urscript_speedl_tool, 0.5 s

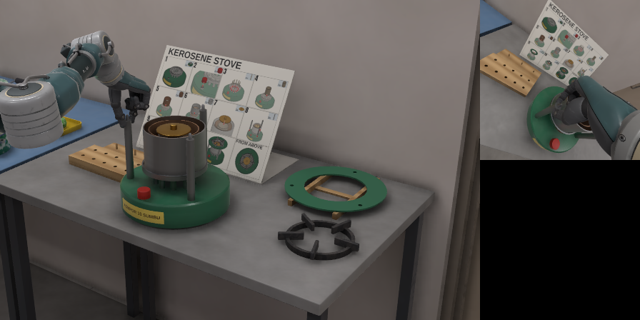R -254 625 1641, -1 100 5, 60 -3 80, 5, tips 14 33 125, 15 60 126, 7 44 70, -10 42 62, -22 40 56. Base. Camera 840, 0 40 91, 100 -1 0

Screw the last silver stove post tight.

speedl(in_tool([0.000, 0.000, 0.000, 0.00, 0.00, 0.00]), a=5)
rq_move(228)
set_thumb([-0.025, -0.036, 0.010])
set_index([0.010, 0.035, 0.008])
set_middle([0.000, 0.000, 0.000])
set_ring([0.000, 0.000, 0.000])
set_little([0.000, 0.000, 0.000])
set_base([0.000, 0.000, 0.000])
